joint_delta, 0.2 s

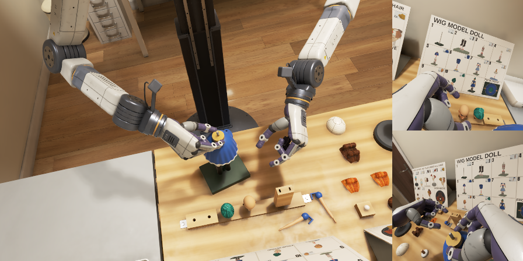R joints 8 35 -34 106 71 -37 24, 448 -34 222, -20 81 -55, 97 24 0, 15, tips 15 25 124, 15 66 125, 6 45 63, -10 43 56, -22 42 51. L joints 8 38 -43 105 8 -23 95, 504 83 182, 21 -79 -57, -97 -26 0, 29, tips 15 -16 124, 15 -77 126, 7 -43 74, -10 -40 66, -22 -39 59. Torso joints 866. Base. Camera 855 -56 861, -57 -3 -82, 16 97 -15

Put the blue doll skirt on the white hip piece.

R495490490463527520449485t501511497i501490497m500500500r500500500l501499501 Lt500500500i500499500m500500500r500499500l500500500 B500500500
